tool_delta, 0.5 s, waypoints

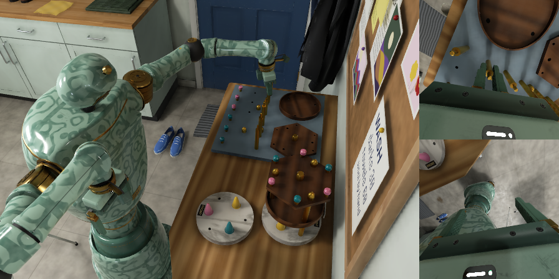R -291 771 503, 0 100 0, -41 0 -91, 110. L 213 921 1195, 14 99 1, 8 0 -100, 14. Base. Camera 1016, -4 71 70, 100 5 0

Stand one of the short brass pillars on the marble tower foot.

R500500500 L501674456499500505486 B500500500
